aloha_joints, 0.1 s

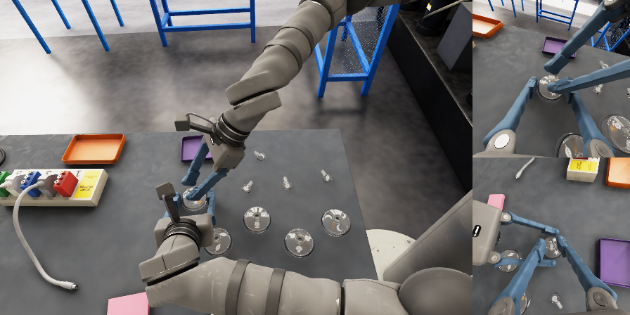R joints 80 11 -96 70 -139 60 -149, 722 53 62, 54 25 -80, 43 -91 0, 24. L joints 59 12 -41 34 -108 83 -107, 724 61 24, 14 -81 -57, -98 -18 0, 62. Camera 556 371 581, 12 -61 -78, -99 -10 -7
[1.022, 0.216, -0.713, 0.585, -1.893, 1.446, -1.870, 0.50, 1.393, 0.188, -1.678, 1.224, -2.434, 1.040, -2.598, 0.20]

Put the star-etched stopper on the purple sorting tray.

[1.021, 0.217, -0.713, 0.585, -1.893, 1.447, -1.870, 0.42, 1.390, 0.185, -1.679, 1.217, -2.435, 1.035, -2.597, 0.20]
